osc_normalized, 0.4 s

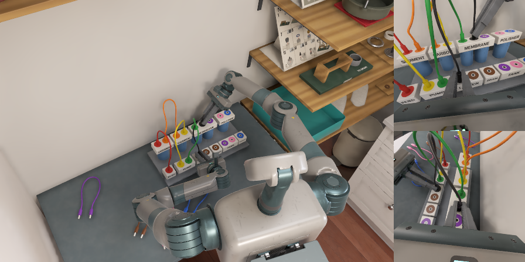R 765 -60 146, -17 60 -79, 96 27 0, 13. L 628 3 74, 88 9 -46, 11 -99 0, 13. Base. Camera -345 375 1559, 59 -21 -78, -30 -95 3

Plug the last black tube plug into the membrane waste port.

[0.002, 0.001, 0.013, 0.000, 0.000, 0.000, 1.00, -0.008, 0.000, 0.014, 0.000, 0.000, 0.000, 1.00, 0.000, 0.000, 0.000]
